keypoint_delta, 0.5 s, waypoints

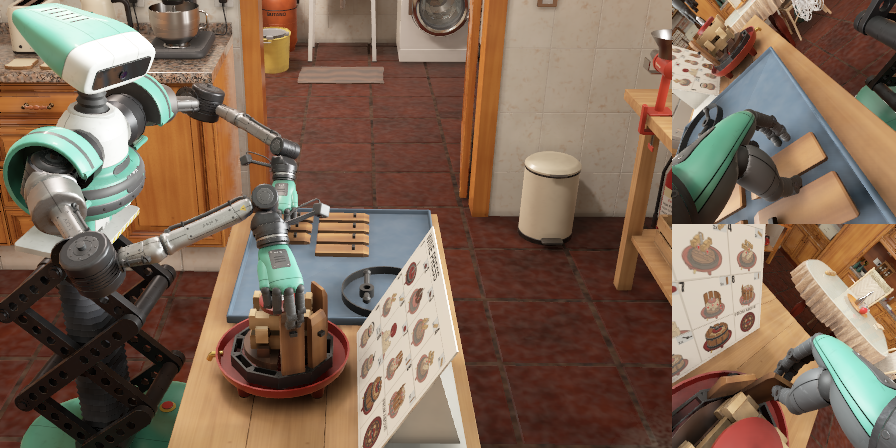R -84 845 1251, 2 100 -5, 28 -5 -96, 7, tips 15 34 124, 23 56 125, 6 56 125, -10 43 55, -22 41 51. L -157 1002 1877, 0 100 -2, 5 2 100, 50, tips 15 -14 125, 24 -79 126, 6 -80 126, -10 -40 66, -21 -39 60. Base. Camera 1030, 0 46 89, 100 0 0

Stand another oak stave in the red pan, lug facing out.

R500513501502499493498500506t501517494i499490496m499491496r500499500l500500500 L500504495501500505501500496t500500500i500501500l500500500 B500500500
